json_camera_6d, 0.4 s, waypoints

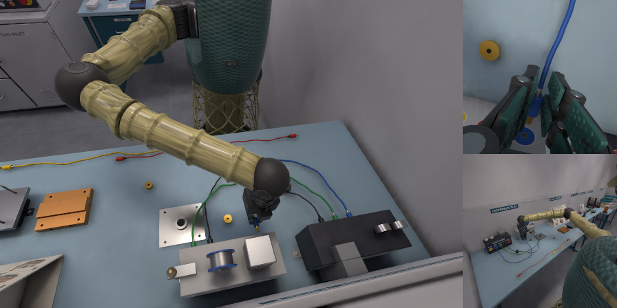R 69 179 635, -4 56 83, 98 -14 14, 14. Base. Camera 692, 3 -57 -82
{"arm": {"position": [0.069, 0.179, 0.635], "rotation": [-0.196, -0.819, 0.539, 0.980, -0.142, 0.141], "gripper": 0.014}, "base": [0.000, 0.000, 0.000]}

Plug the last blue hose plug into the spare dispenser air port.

{"arm": {"position": [0.070, 0.186, 0.632], "rotation": [-0.194, -0.814, 0.548, 0.980, -0.140, 0.140], "gripper": 0.000}, "base": [0.000, 0.000, 0.000]}
